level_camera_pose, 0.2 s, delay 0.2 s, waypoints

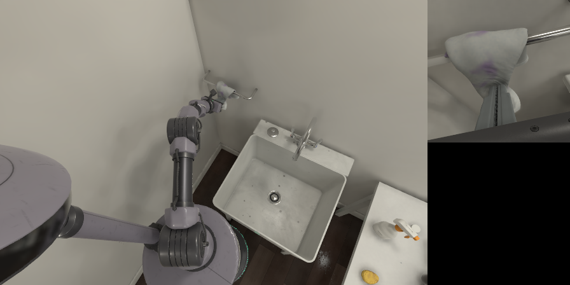R -85 1044 760, 38 68 63, 86 0 -51, 2. Camera 2093, -11 89 43, 99 12 0
R479761440538568563586500449002

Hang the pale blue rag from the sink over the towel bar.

R479761440538567563585500448040
